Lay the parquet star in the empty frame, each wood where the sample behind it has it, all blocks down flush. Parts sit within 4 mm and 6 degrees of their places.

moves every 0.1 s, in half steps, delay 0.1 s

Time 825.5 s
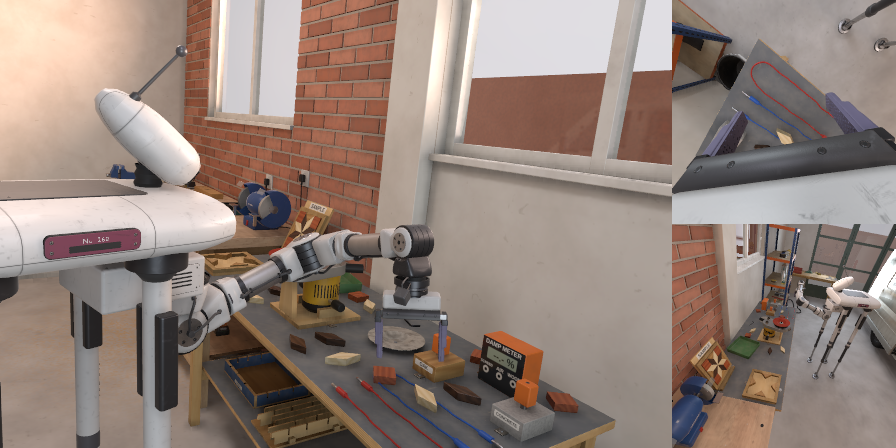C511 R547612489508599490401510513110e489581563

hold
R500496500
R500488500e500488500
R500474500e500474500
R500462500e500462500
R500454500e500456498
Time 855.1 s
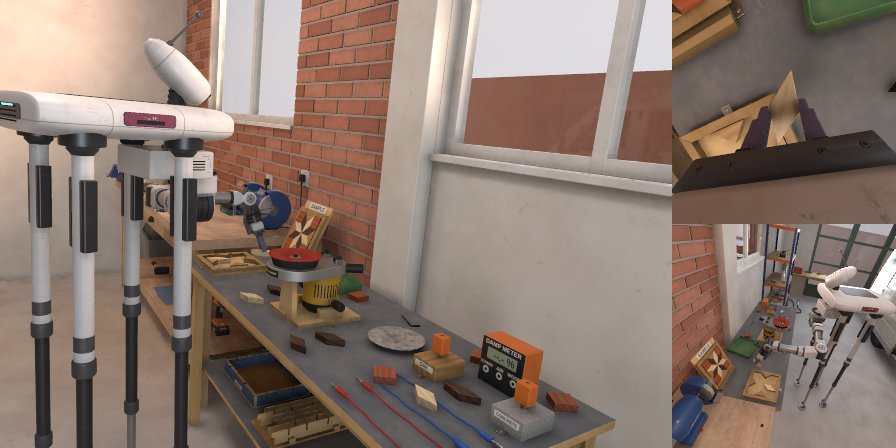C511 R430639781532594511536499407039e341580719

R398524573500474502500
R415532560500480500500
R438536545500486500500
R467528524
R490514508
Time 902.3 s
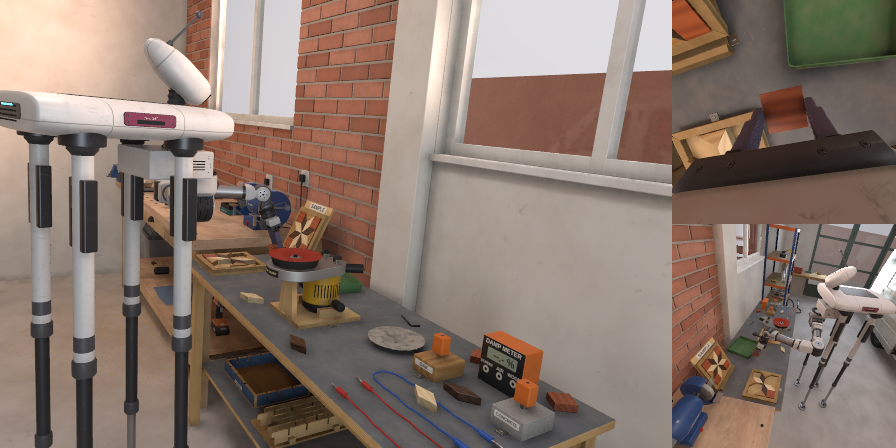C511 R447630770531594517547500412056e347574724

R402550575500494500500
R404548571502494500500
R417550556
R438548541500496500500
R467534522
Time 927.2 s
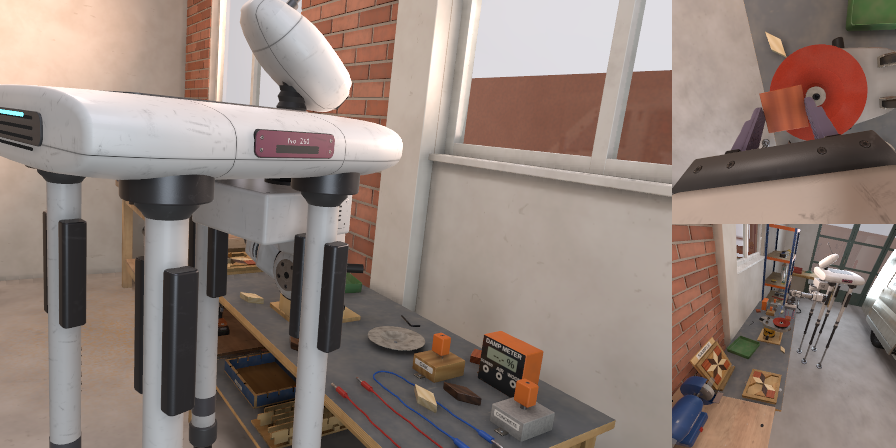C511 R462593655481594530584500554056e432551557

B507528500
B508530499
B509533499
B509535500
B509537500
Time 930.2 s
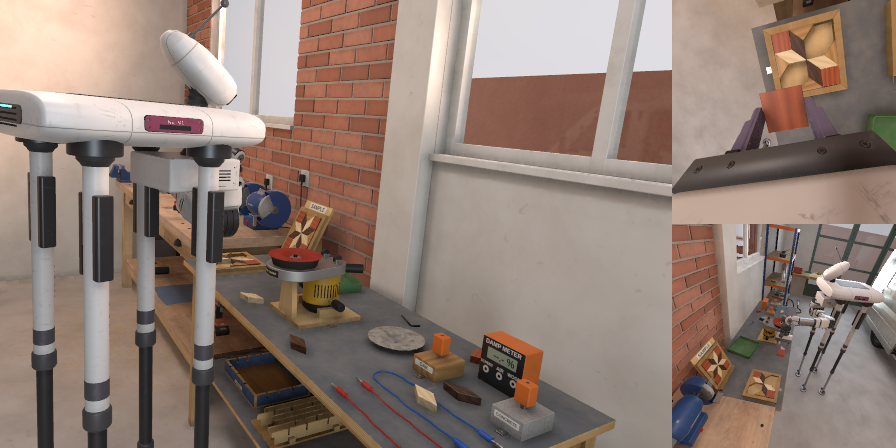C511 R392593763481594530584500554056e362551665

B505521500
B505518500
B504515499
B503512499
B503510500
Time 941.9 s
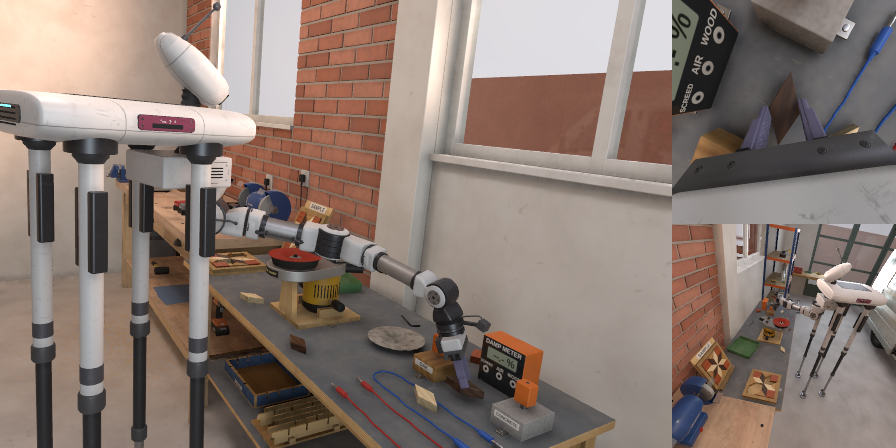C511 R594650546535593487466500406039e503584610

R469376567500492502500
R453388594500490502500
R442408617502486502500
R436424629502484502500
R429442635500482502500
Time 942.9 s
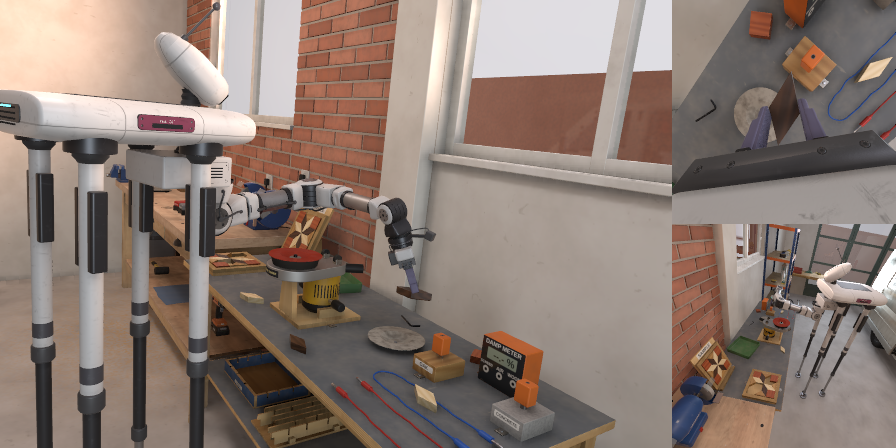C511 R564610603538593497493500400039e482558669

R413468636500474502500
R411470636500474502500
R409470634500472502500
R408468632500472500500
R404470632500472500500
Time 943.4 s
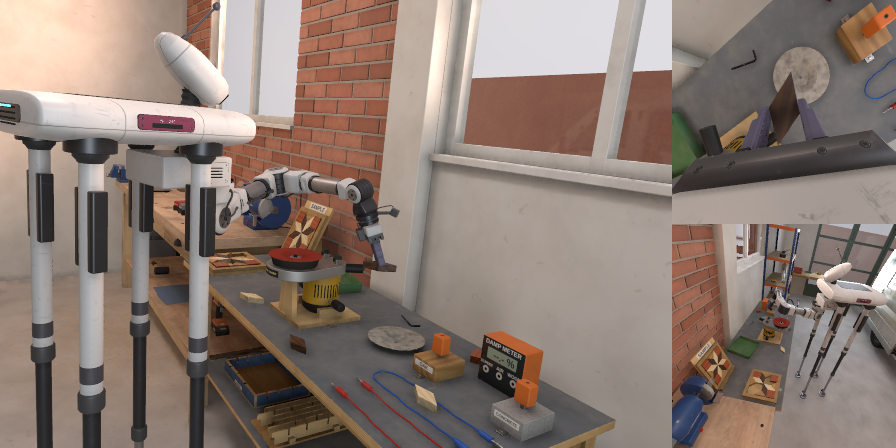C511 R541602638537593506516499401039e452553691

R402474629500472502500
R400478627500470502500e363502525
R400482627500470502500e363508515
R396490627500470500500e362512503
R394496625502470500500e364514493
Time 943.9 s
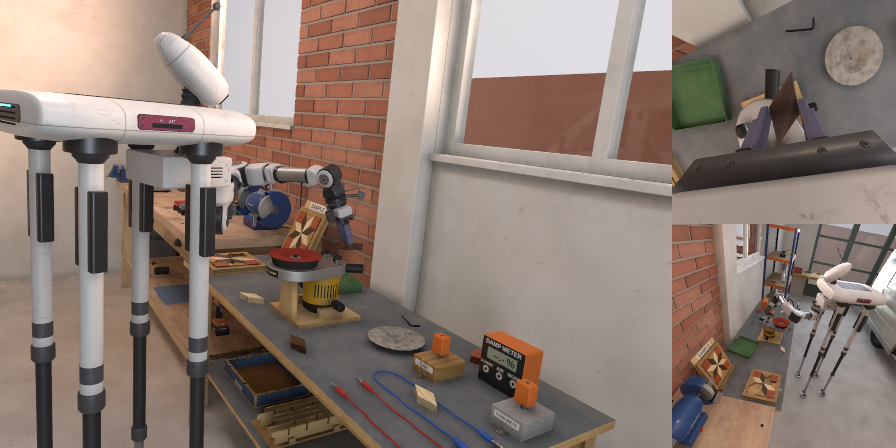C511 R515596672534593515541499409039e416552700

R392504621502470500500
R392514619500472502500
R392526617500472502500
R392534615500472500500
R391542609500472500500
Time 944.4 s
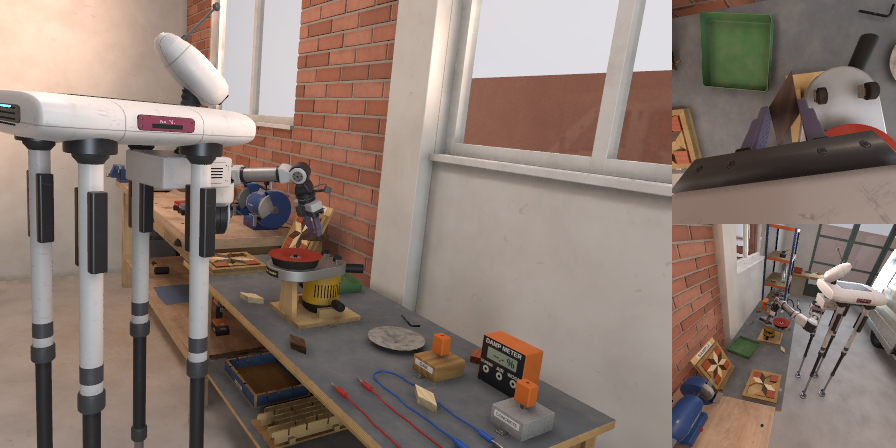C511 R487599704529593524563500423039e382558695

R389548607500472500500
R391550605500474500500
R389550603502474500500
R387552601502474500500
R385552601500474500500
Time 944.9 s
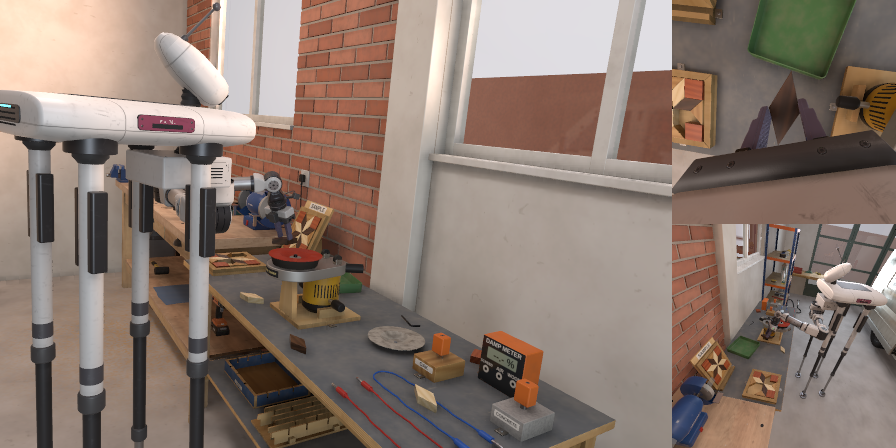C511 R457612732523593530580500440039e360567684

R385552599500476500500
R383550597502478500500
R381550594502478500500e479534479
R381550594502478500500
R381552592500480500500
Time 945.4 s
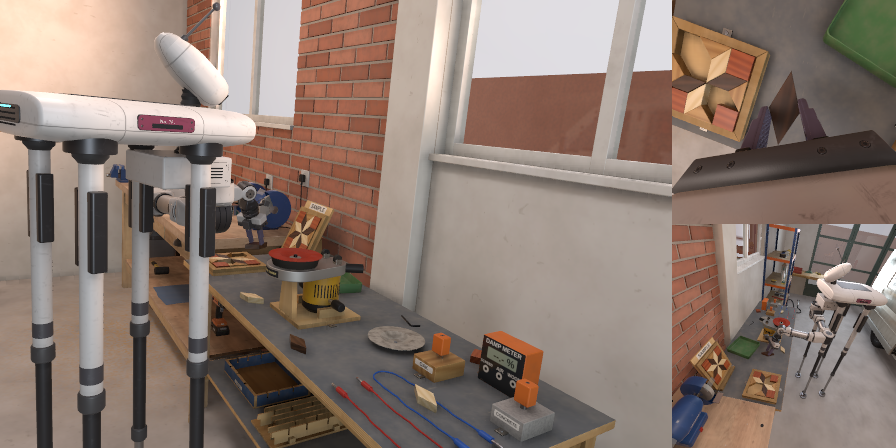C511 R425626758516593534591500458039e350576676

R379552592500480500500
R380550590502482500500
R384550585502484502500
R407550568502488502500
R438544547502492500500
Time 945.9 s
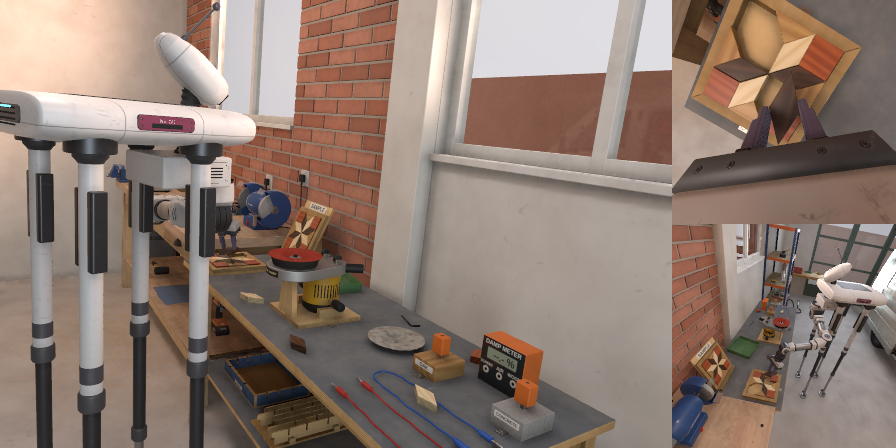C511 R394640781510593536596500474039e351583676

R471530523
R494514510
hold
R504502500
hold
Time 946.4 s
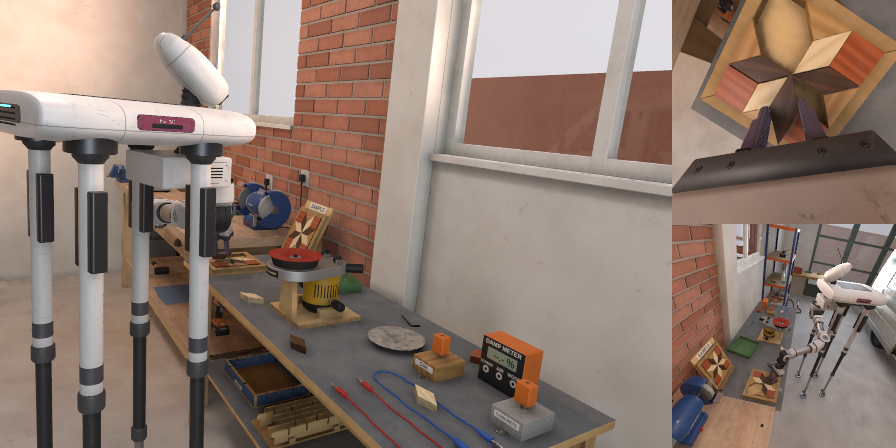C511 R388646785509593536597500476039e353586678

hold
hold
R500506498
R498516496
R498522496
R500522498
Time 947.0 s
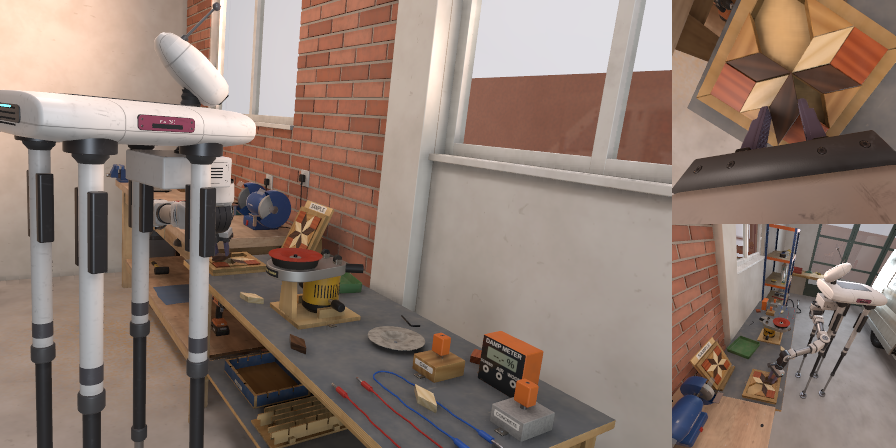C511 R388649784509593536597500476039e353587677

R500520500
R500520500
R500514500
R500508500500500500510
hold
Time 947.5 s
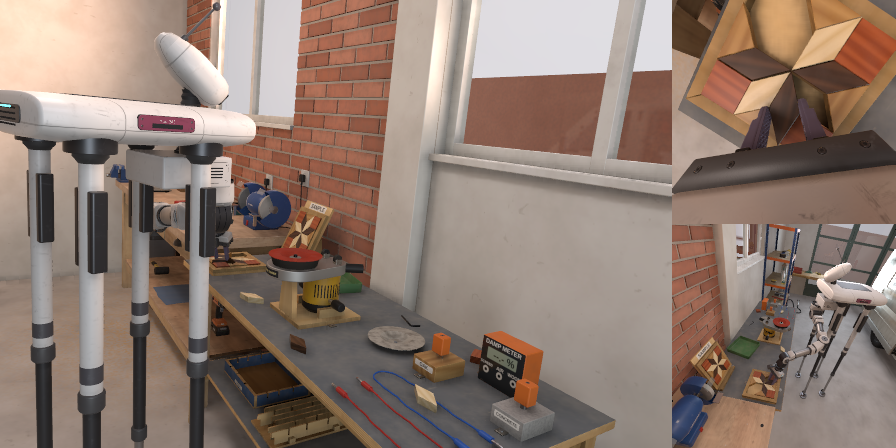C511 R388653785509593537597500476039e354589677

hold
hold
R500500500
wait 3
R500474500
R508448496500500500515
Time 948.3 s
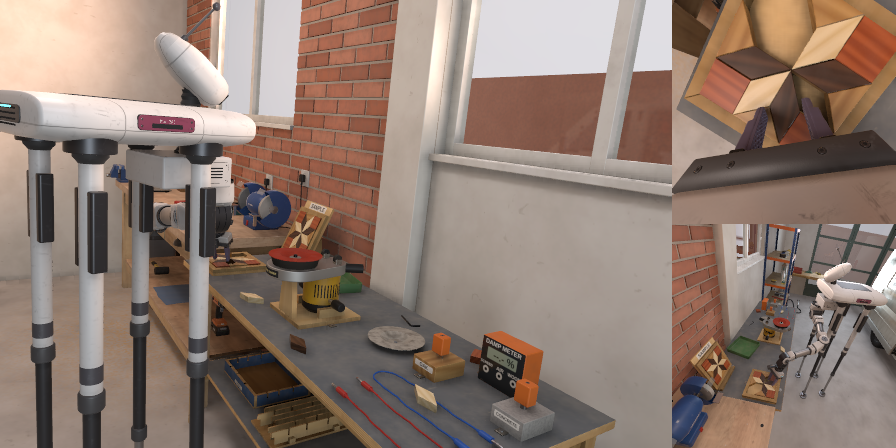C511 R388653784509593537597500476049e354590677

R545432482500506500500
R586432466498512500500
R614440451498516500500
R625448444500518500500
R627454438500520500500e511484513
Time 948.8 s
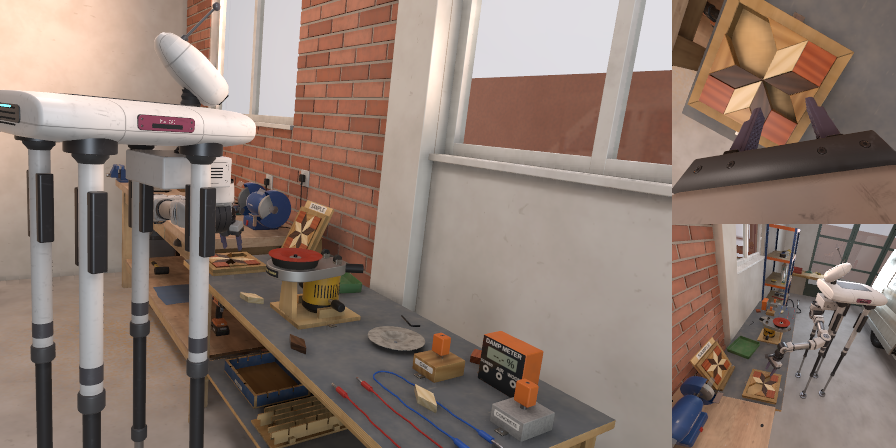C511 R403638778512593536595500469064e353582678

R627454436498522500500
R625456434498524500500
R624454430500526500500
R622456426500526500500
R620456422500528500500
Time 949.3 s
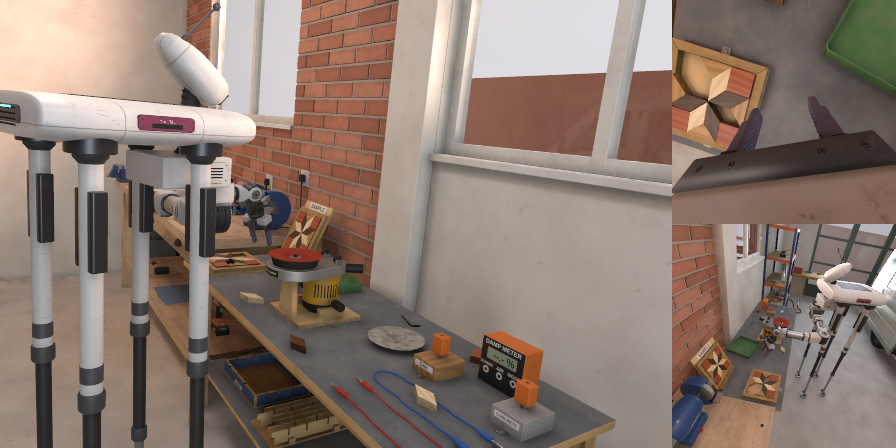C511 R437625761519593533587500450064e357576682

R618456420498528500500
R614456415498528500500
R612454413498528498500
R608454409500530498500
R607456407500532500500
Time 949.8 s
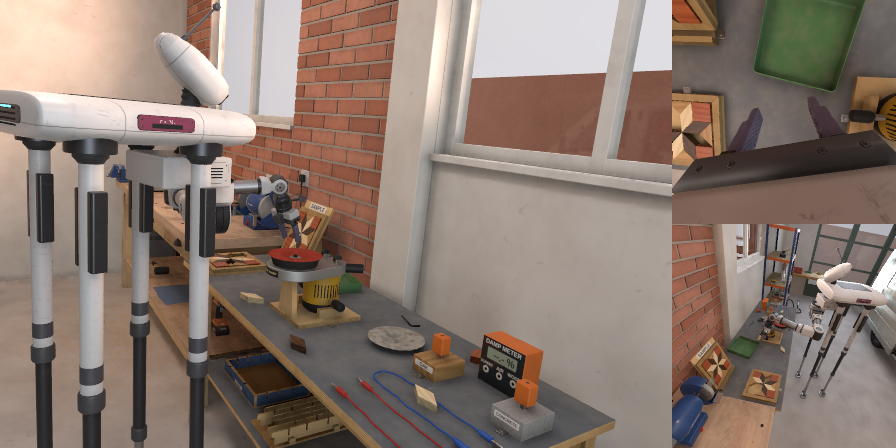C511 R468613739526593527572500430064e368569690

R605458403500532500500e571482531
R603460399498532500500
R599466397498532500500
R599474393500532500500
R597480389500532500500
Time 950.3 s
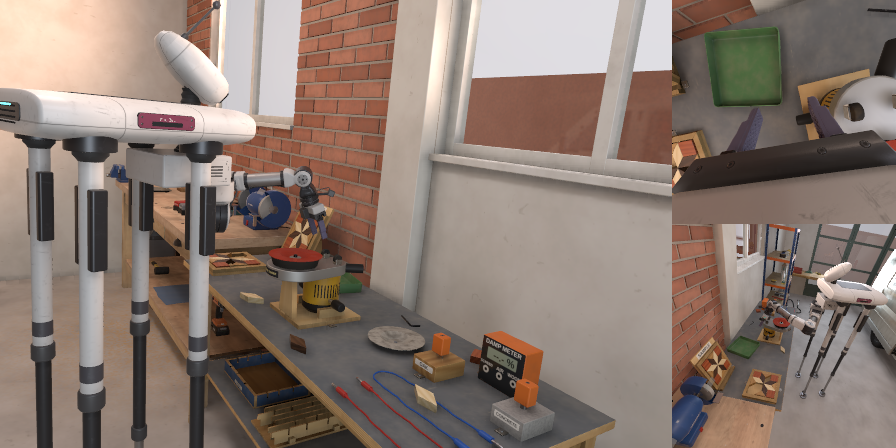C511 R496602713532593518549500413064e387563698

R594490386500534500500
R590500382500534500500
R588510380500534500500
R584516378498534498500
R580524378498534498500
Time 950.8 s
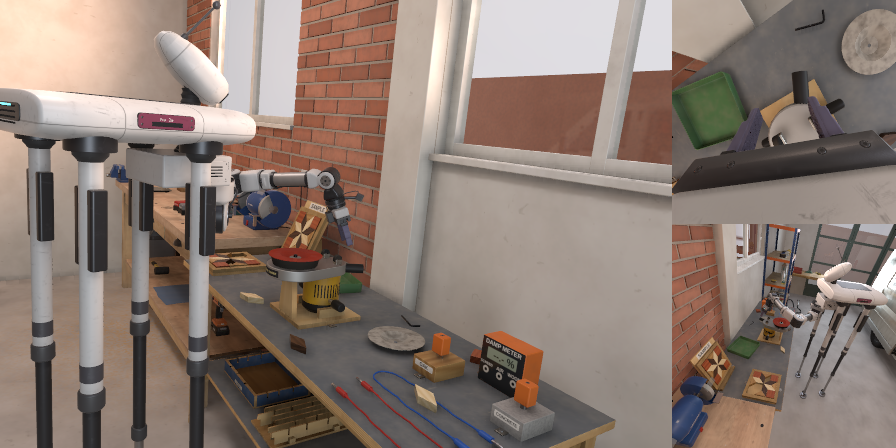C511 R520601682536593508520500402064e412559701

R576528378500532500500
R572532375500532500500e609518481
R568534373500532500500
R564536371498532500500
R562534369498530498500
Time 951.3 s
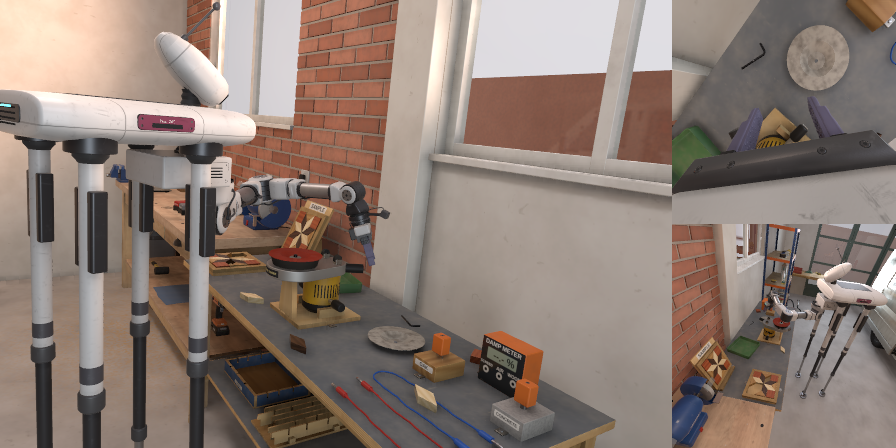C511 R540608649536593497490500401064e441562697

R556536369500530498500
R552534366500530500500
R551534364500530500500
R547534364500528498500
R543536364500528498500
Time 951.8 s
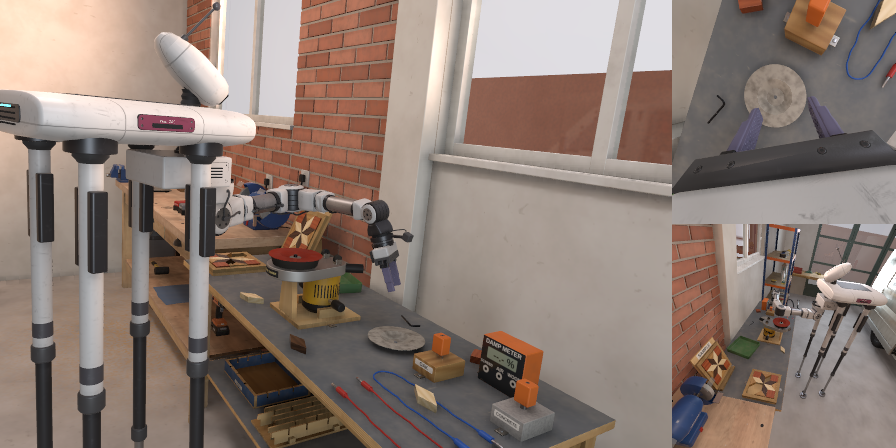C511 R555618613534593487463500407064e469566683

R539536362498528500500
R535538362498526500500
R531538361498524500500
R527540361500522498500
R525542361500520498500
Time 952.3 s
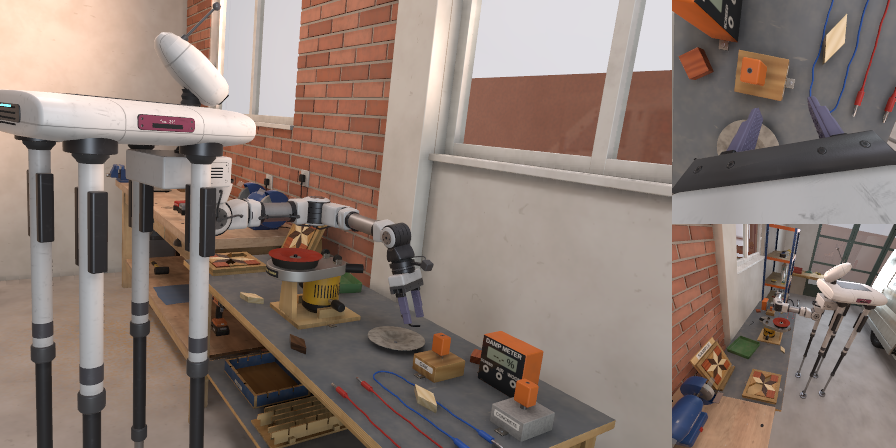C511 R565628577529593478441499419064e490572660

R521546363500520498500
R516548371500518500500
R511548398498512500500
R507544432498508498500
R503528470
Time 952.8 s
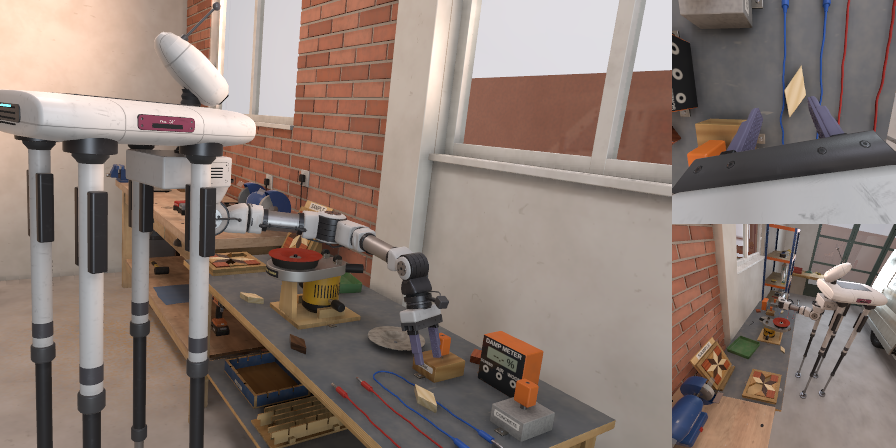C511 R569640542525593474429500430064e502578631

R500512490
hold
hold
R502500502
hold
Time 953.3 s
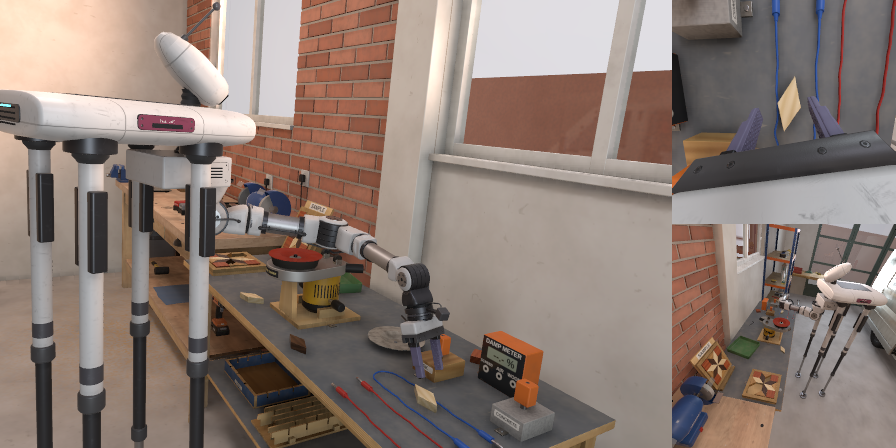C511 R570644538525593474427500431064e502581628

R500504500
R498516498
R496530498500500502500
R496542498
R496546498
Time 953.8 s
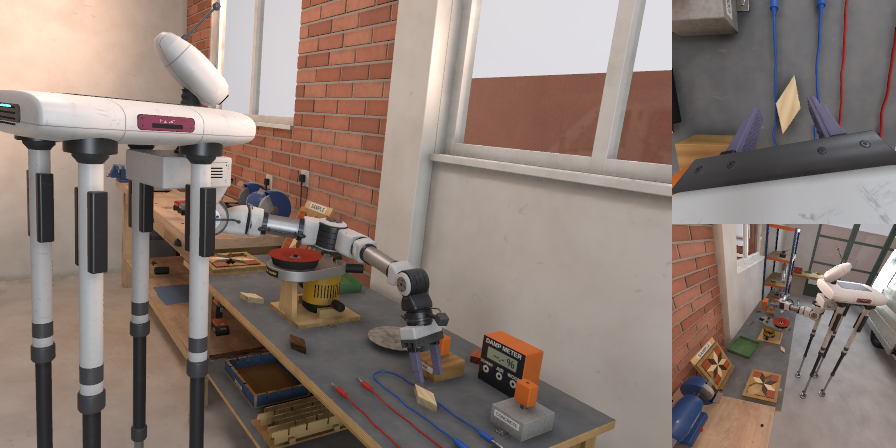C511 R569648538525593473428500431064e502582627

R498542498502502500500
R498534500
R500522500500500500500
R502512502
R500506500
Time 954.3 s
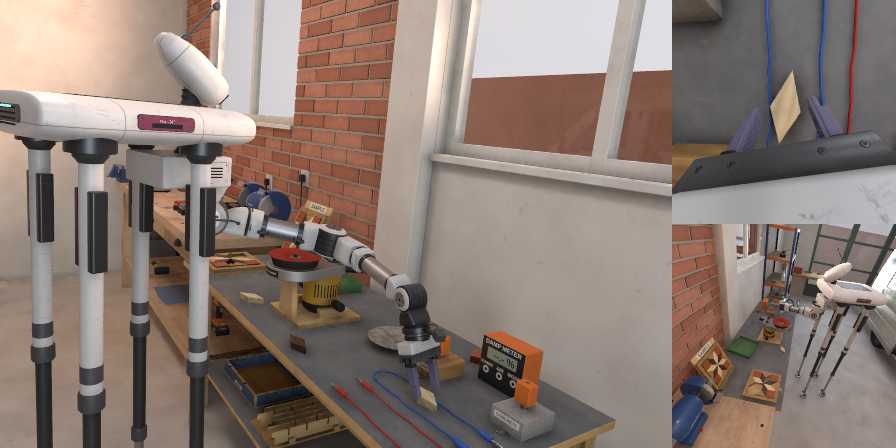C511 R569657538524593474427500432064e502587626

hold
hold
R500500500500500500464
hold
hold
hold
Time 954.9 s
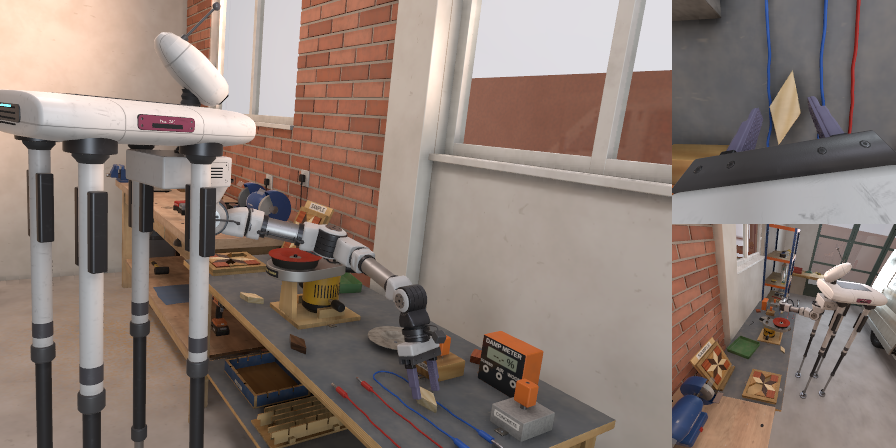C511 R569658538524593474427500432057e502587626

hold
hold
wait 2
R500472502
R500446510500498500500
R498428552500492500500
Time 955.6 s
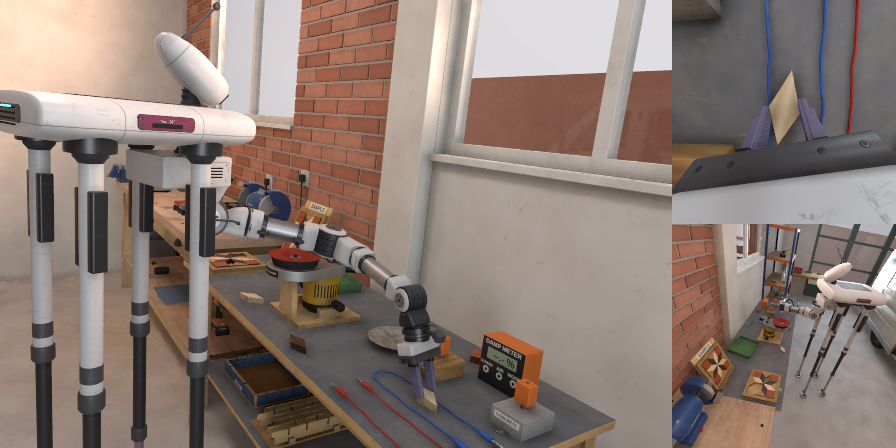C511 R569656538524593474427500432039e502586626

R493428598500484500500
R490432630500478500500e471468611
R483440639500474502500
R479444641500470502500
R475444643502466502500
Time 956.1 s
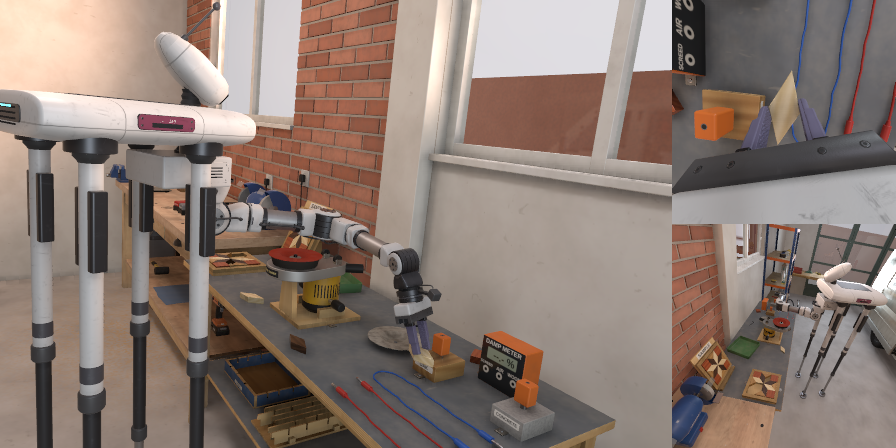C511 R567638562529593477438500421039e496577649

R471444643502466500500
R469446643500464500500
R465446640500462502500
R461444640500460502500
R455444640502460502500
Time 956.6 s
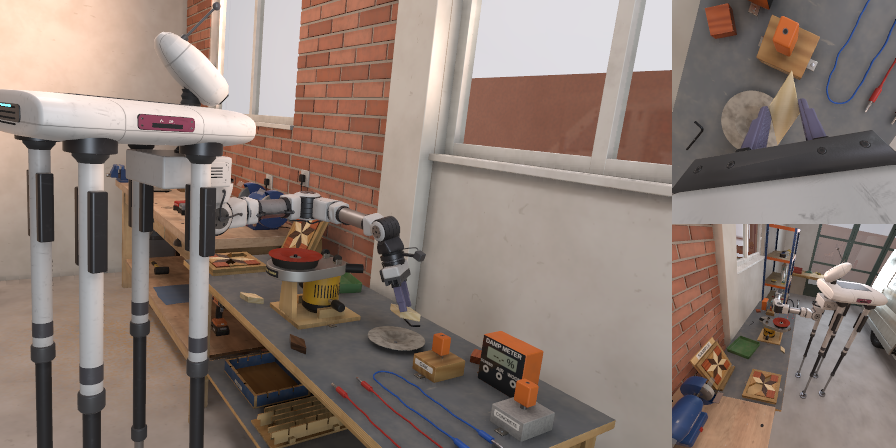C511 R560623599534593487466500406039e478568675

R453446638502458502500
R449446636500456500500
R445446636500456500500e401474553
R442446633500456502500e404474543
R438448633502456502500e404474535
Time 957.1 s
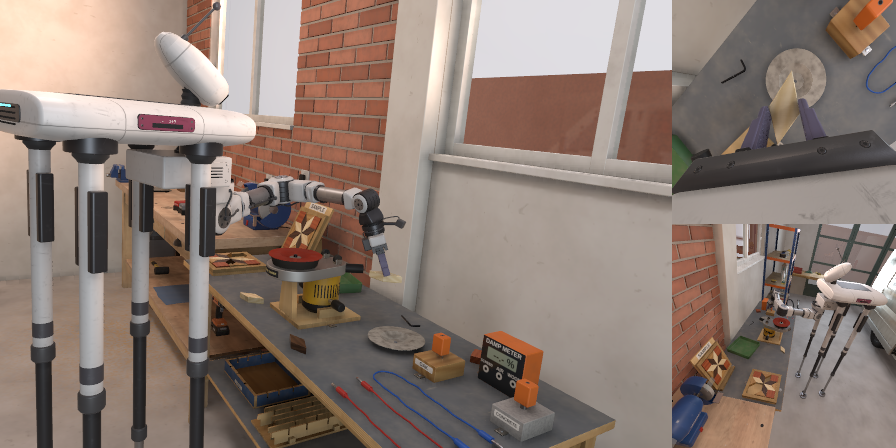C511 R547609636536593501504499400039e454559692

R434452633502454502500
R428458631500452500500
R424468630500452500500
R420480630502452502500
R416490628502450502500
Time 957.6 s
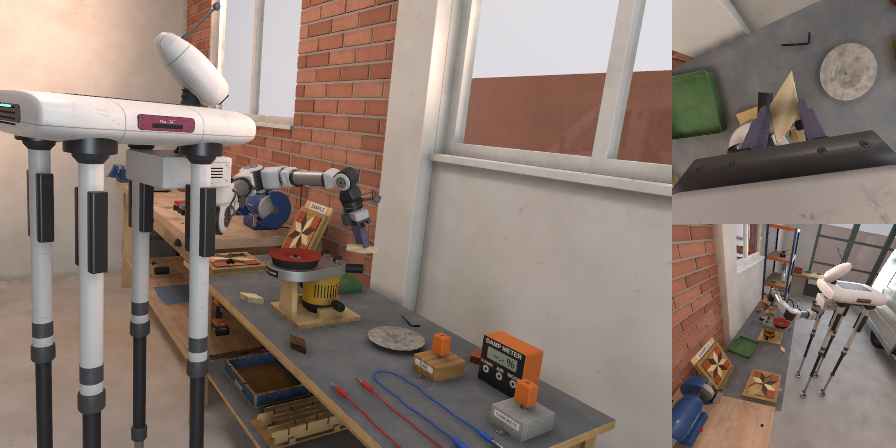C511 R529597671533593515545499410039e427553699

R410498626500450500500
R406508624500450500500
R404518622500450500500
R402530615502452502500e418516492
R401538611502454502500e424524490
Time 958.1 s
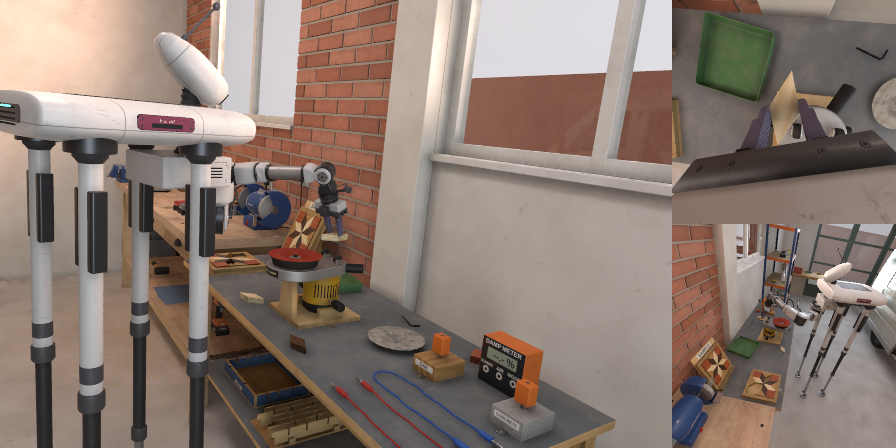C511 R505598704522593528579499439039e402553699

R399544605500454500500
R397548601500454500500
R395550599500456500500
R393550595500458500500
R389550593500458500500
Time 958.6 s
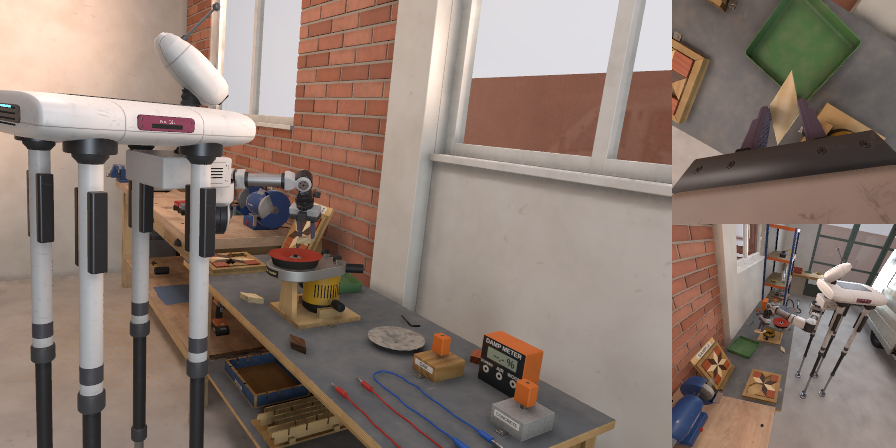C511 R477609732509594534597499477039e383559696

R386552589502458502500
R384550585502460502500
R382550582500462500500
R380550580500462500500
R378552576500464500500
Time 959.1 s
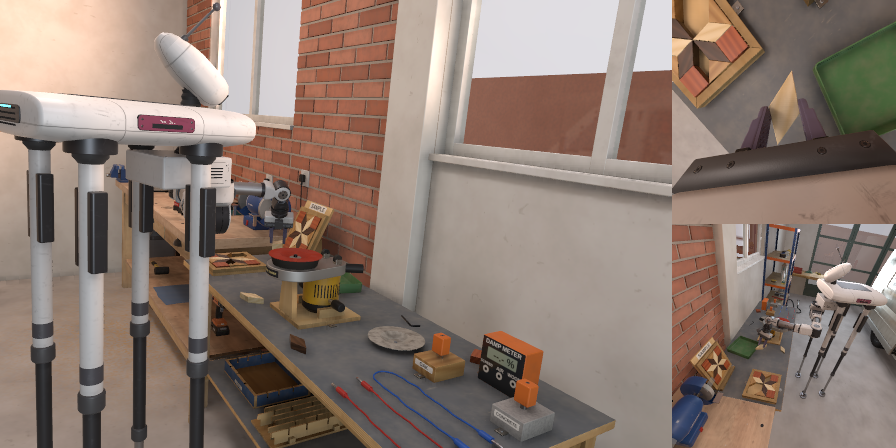C511 R447623756495594535599500514039e370566691

R376550572502466500500
R375550568502468500500
R375550564502470500500
R377552560500474500500
R400550547500480500500
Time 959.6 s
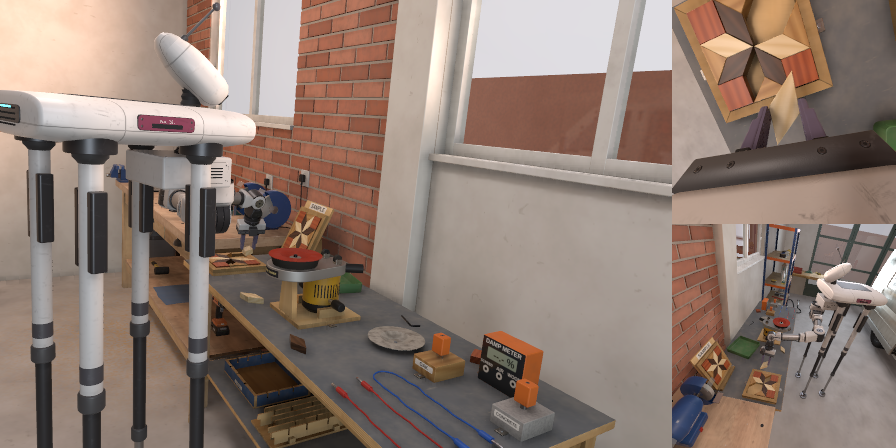C511 R413637775485594532590500544039e363573687

R428546533502488500500
R465532516502494502500
R490516506
R502506500500500500500
hold
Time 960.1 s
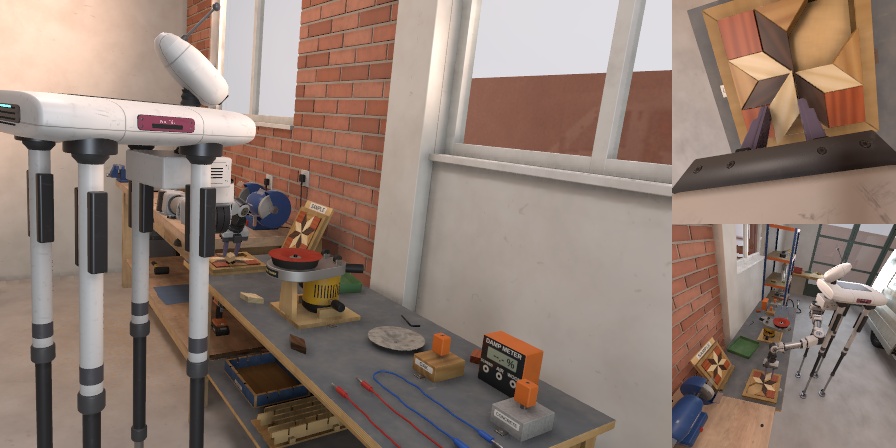C511 R397647782481593530585500553039e363578686

hold
hold
R502506502
R504512504
R504516502
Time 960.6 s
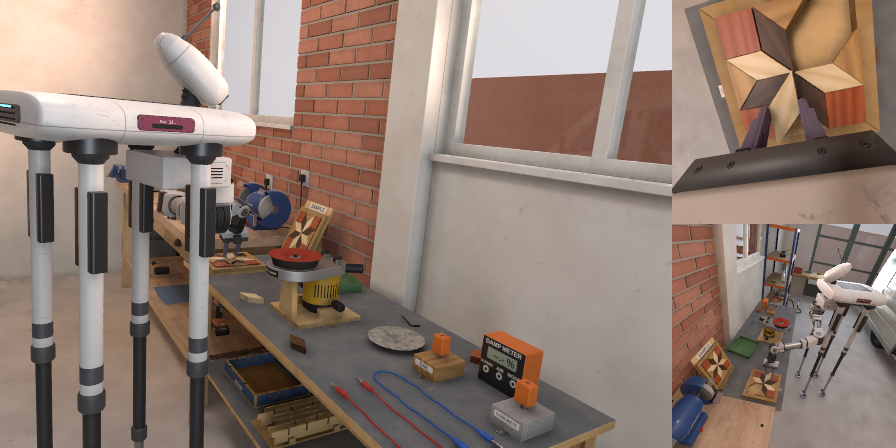C511 R397648782481593530585500553039e363579686

R502518500
R502520500
R500520500
R500514500
R500506500500500500510
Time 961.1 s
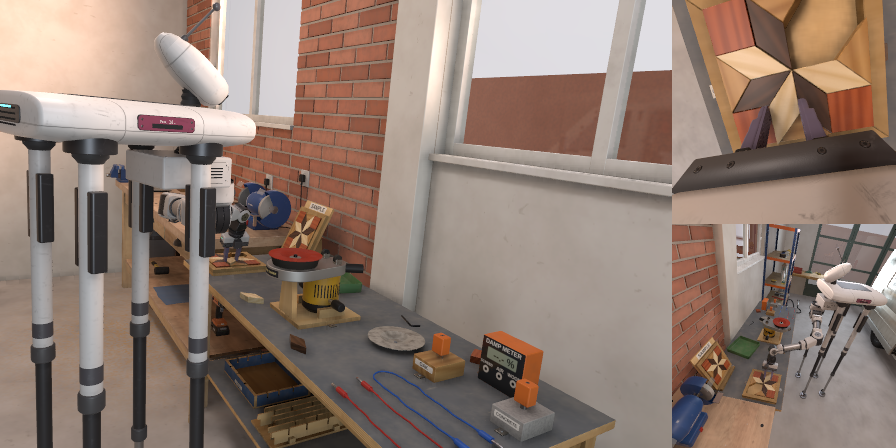C511 R398653782481594530585500553039e364581687

R500502500
hold
hold
hold
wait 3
R500474500
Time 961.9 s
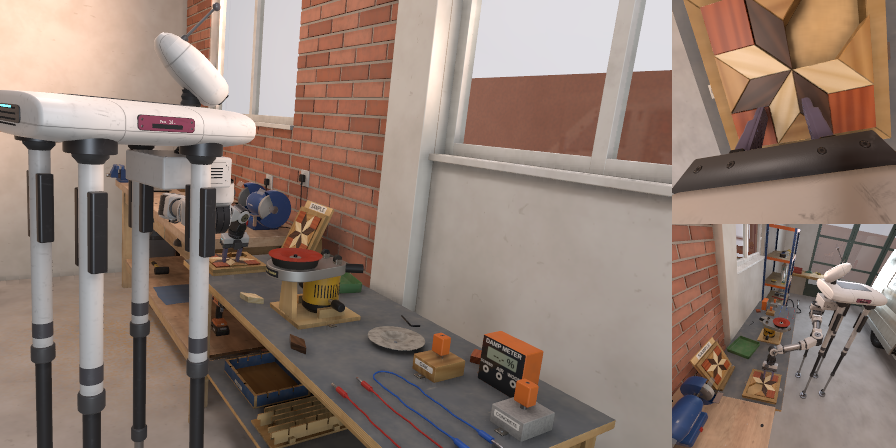C511 R398654782481594530585500553049e364582687

R500448500
R500434500
R500444498
R500466500
R500488500
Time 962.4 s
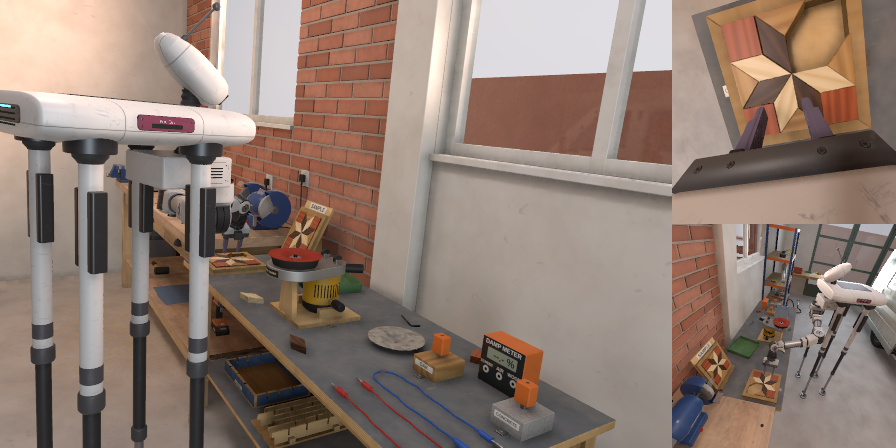C511 R398642782481593530585500553049e363576686

hold
hold
B500498500
B498494500
B496489500
B495483500
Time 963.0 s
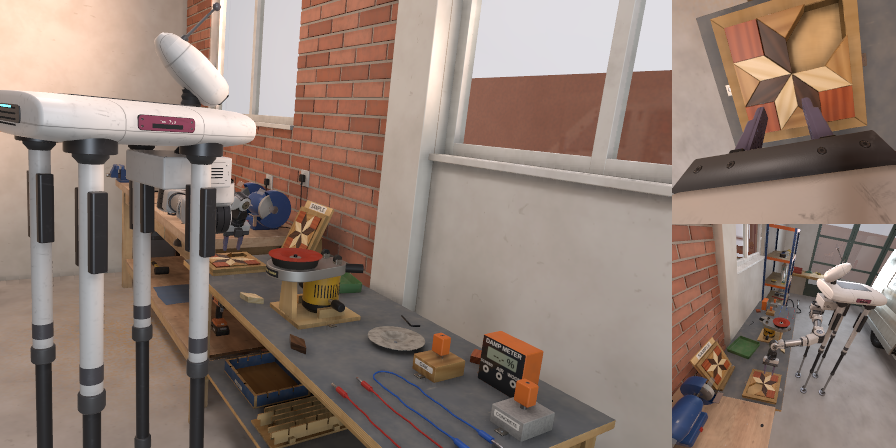C511 R398641782481594530585500553049e363575686

B494477500
B492471500
B490467499
B489463499
B488460500
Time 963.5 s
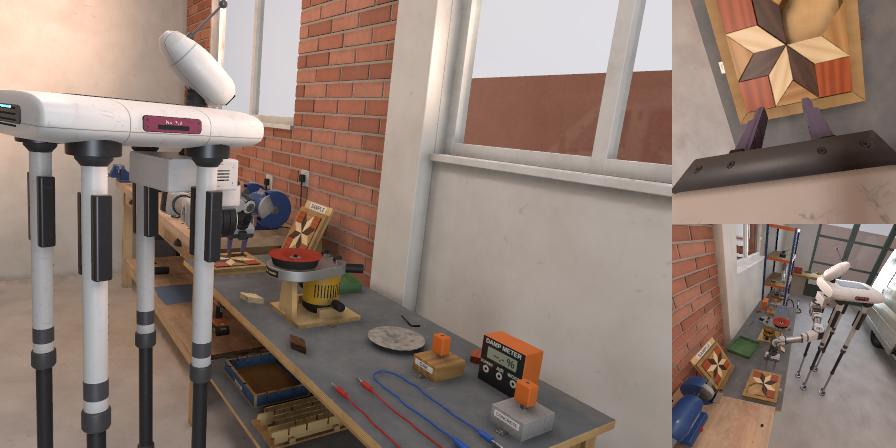C511 R405641770481594530585500553049e370575674

B488458500
B488458500
B488458500
B488458500
B488460499
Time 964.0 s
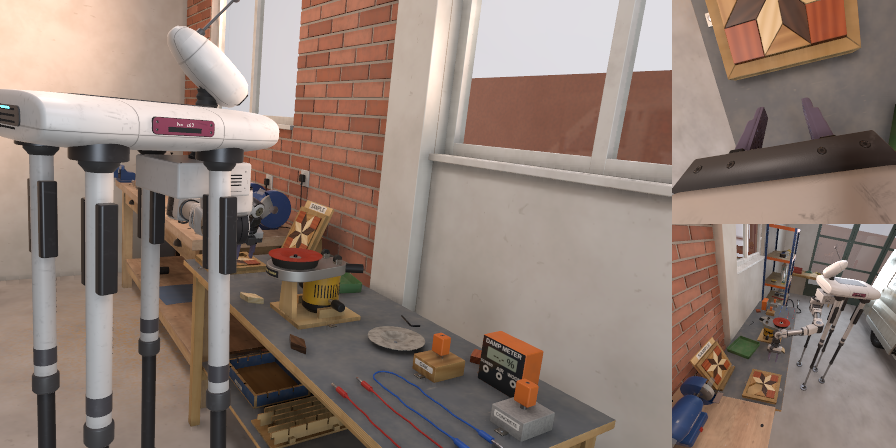C511 R417640751481594530585500553049e382575655

B489462499
B490466500
B491470500
B492475500
B494480500
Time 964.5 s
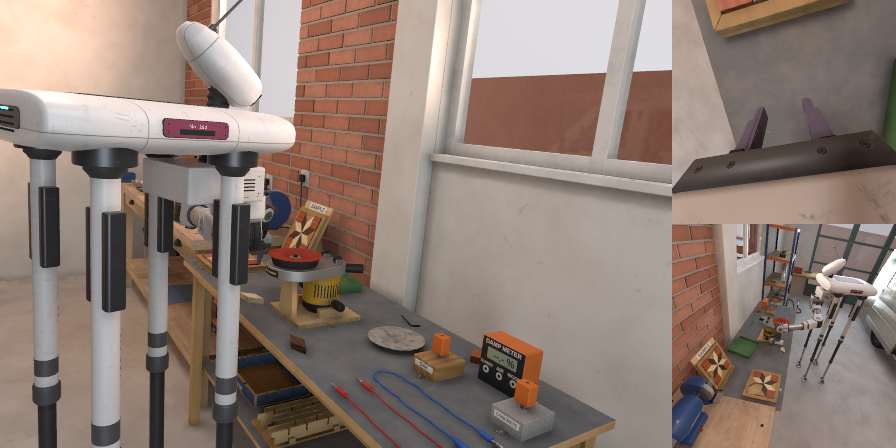C511 R428640733481593530585500553049e393575638

B496485500
B498491500
hold
hold
hold
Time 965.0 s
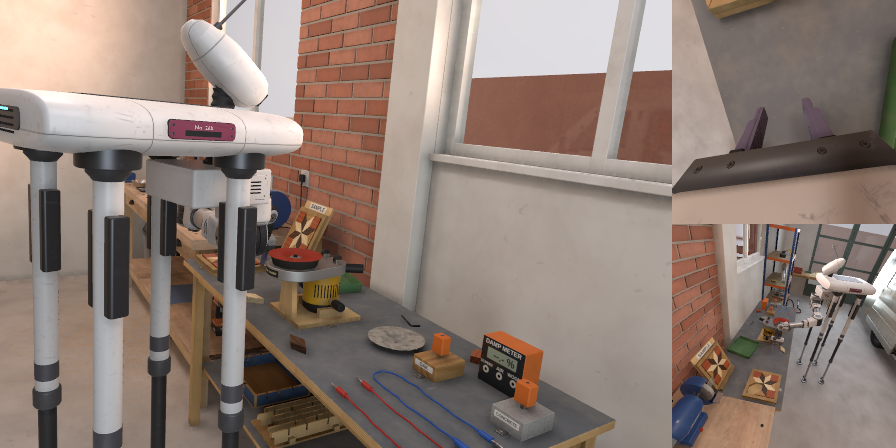C511 R432640727481593530585500553049e397575631

hold
hold
R519484489500504500500
R539466476500508500532
R564444459500514500500
